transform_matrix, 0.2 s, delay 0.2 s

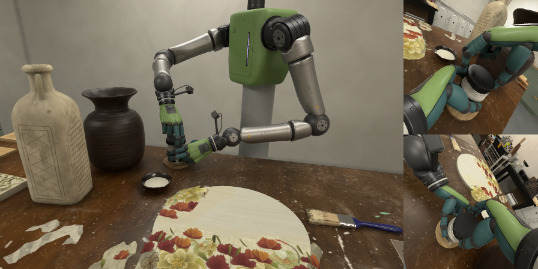R 461 139 99, 2 -5 -100, 0 100 -5, 66, tips 16 0 125, 24 81 125, 6 80 125, -10 43 56, -22 42 51. L 455 127 48, 55 -74 -39, -80 -60 1, 63, tips 15 -7 125, 24 -85 125, 7 -86 125, -10 -42 56, -22 -42 51. Camera 731 992 452, -38 -86 -35, -92 40 1
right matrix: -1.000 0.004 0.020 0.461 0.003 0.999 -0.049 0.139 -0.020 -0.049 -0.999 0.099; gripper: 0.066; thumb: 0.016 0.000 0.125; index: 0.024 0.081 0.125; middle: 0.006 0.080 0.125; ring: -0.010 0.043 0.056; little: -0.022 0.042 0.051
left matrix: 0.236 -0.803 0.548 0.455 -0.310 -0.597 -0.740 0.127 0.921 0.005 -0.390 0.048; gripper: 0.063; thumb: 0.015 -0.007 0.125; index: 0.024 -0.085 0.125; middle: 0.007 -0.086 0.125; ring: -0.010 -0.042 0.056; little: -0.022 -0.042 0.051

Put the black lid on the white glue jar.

right matrix: -1.000 0.004 0.020 0.461 0.003 0.999 -0.049 0.139 -0.020 -0.049 -0.999 0.091; gripper: 0.051; thumb: 0.018 0.032 0.123; index: 0.023 0.065 0.123; middle: 0.006 0.065 0.121; ring: -0.010 0.042 0.056; little: -0.022 0.042 0.050
left matrix: 0.236 -0.803 0.548 0.455 -0.311 -0.596 -0.740 0.127 0.921 0.005 -0.390 0.048; gripper: 0.048; thumb: 0.017 -0.040 0.119; index: 0.022 -0.068 0.123; middle: 0.006 -0.069 0.122; ring: -0.011 -0.043 0.056; little: -0.021 -0.042 0.051
